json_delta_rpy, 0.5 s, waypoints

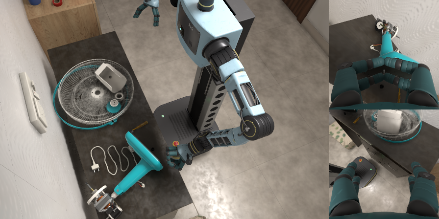R 158 -389 994, 49 41 -77, 63 -77 -1, 112, tips 19 -66 131, 19 66 131, -19 66 131, -19 -66 131. L 369 406 906, 88 -1 -48, 36 -64 68, 0, tips 19 6 109, 19 -7 109, -19 -7 108, -19 7 109. Camera 596 772 2234, -22 -42 -88, -92 39 4

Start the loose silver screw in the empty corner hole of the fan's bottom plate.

{"right": {"position": {"x": 0.2, "y": 0.0, "z": 0.0}, "index": {"index_x": 0.0, "index_y": -0.1, "index_z": 0.0}, "middle": {"middle_x": 0.0, "middle_y": -0.1, "middle_z": 0.0}, "ring": {"ring_x": 0.0, "ring_y": 0.1, "ring_z": 0.0}}, "left": {"position": {"x": 14.4, "y": -13.1, "z": 11.8}, "rotation": {"roll": -7.6, "pitch": -2.8, "yaw": 1.7}, "thumb": {"thumb_x": 0.0, "thumb_y": -2.0, "thumb_z": -1.0}, "index": {"index_x": 0.0, "index_y": 0.9, "index_z": -1.0}, "middle": {"middle_x": 0.0, "middle_y": 1.4, "middle_z": -1.3}, "ring": {"ring_x": 0.0, "ring_y": -1.4, "ring_z": -1.4}}}
